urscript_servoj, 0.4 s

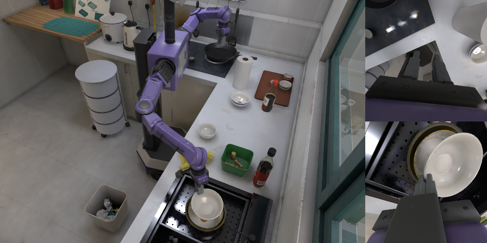R joints 127 95 46 70 60 82 94, 408 -738 864, 17 -19 -97, 62 -74 26, 5. L joints 152 85 60 132 -10 -141 -31, 330 311 1080, 0 0 -100, 71 -70 1, 30. Torso joints 711. Base. Camera 461 -1331 1899, -17 69 -70, 97 25 2
servoj([2.2253, 1.6500, 0.7988, 1.2146, 1.0402, 1.4309, 1.6447]) # right
rq_move(241) # right
servoj([2.6482, 1.4815, 1.0421, 2.2977, -0.1791, -2.4551, -0.5338]) # left
rq_move(174) # left
set_torso([0.711])
set_base([0.000, 0.000, 0.0000])

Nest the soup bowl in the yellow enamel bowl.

servoj([2.1472, 1.5686, 0.6396, 1.1473, 1.2752, 1.1835, 1.7249]) # right
rq_move(254) # right
servoj([2.6493, 1.4857, 1.0418, 2.2989, -0.1774, -2.4592, -0.5322]) # left
set_base([0.000, 0.000, -0.0004])
